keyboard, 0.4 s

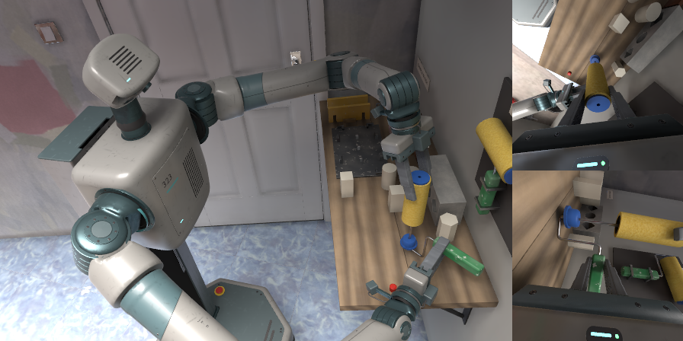R 330 897 612, 67 0 74, 0 -100 0, 29. L 278 747 685, 20 95 -23, 77 -1 63, 53. Base. Camera 997, -11 67 73, 99 16 0

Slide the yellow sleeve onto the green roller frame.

R> x10 L> f45 w1 x4
